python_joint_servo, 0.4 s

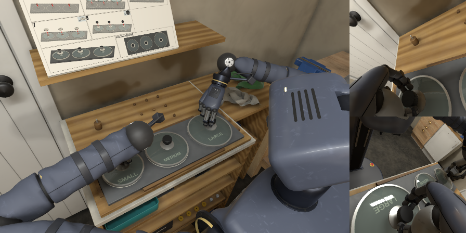R joints 93 54 -84 103 128 -84 -68, 435 -176 84, 0 0 -100, -47 88 0, 31, tips 15 24 124, 24 70 126, 6 70 125, -10 40 66, -21 39 59. L joints 100 53 -88 136 64 -100 101, 445 193 83, 1 -1 -100, -93 -36 0, 31, tips 15 -23 125, 24 -70 125, 7 -69 126, -9 -40 66, -21 -39 60. Torso joints 524. Base. Camera 11 306 671, 59 -43 -68, -54 -84 5
right.servo_j([1.626, 0.943, -1.471, 1.793, 2.237, -1.460, -1.195])
right.gripper.move(0.031)
right.move_thumb(0.015, 0.024, 0.124)
right.move_index(0.024, 0.070, 0.126)
right.move_middle(0.006, 0.070, 0.125)
right.move_ring(-0.010, 0.040, 0.066)
right.move_little(-0.021, 0.039, 0.059)
left.servo_j([1.748, 0.922, -1.545, 2.367, 1.124, -1.745, 1.756])
left.gripper.move(0.031)
left.move_thumb(0.015, -0.023, 0.125)
left.move_index(0.024, -0.070, 0.125)
left.move_middle(0.007, -0.069, 0.126)
left.move_ring(-0.009, -0.040, 0.066)
left.move_little(-0.021, -0.039, 0.060)
torso.move(0.524)
base.move(0.000, 0.000, 0.000)

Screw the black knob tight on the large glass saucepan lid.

right.servo_j([1.626, 0.932, -1.469, 1.783, 2.239, -1.484, -1.216])
right.gripper.move(0.014)
right.move_thumb(0.015, 0.024, 0.125)
right.move_index(0.024, 0.069, 0.125)
right.move_middle(0.006, 0.063, 0.125)
right.move_ring(-0.010, 0.040, 0.065)
left.servo_j([1.751, 0.903, -1.545, 2.358, 1.137, -1.774, 1.780])
left.gripper.move(0.027)
left.move_thumb(0.015, -0.023, 0.124)
left.move_index(0.024, -0.065, 0.125)
left.move_middle(0.007, -0.067, 0.125)
left.move_little(-0.021, -0.039, 0.059)
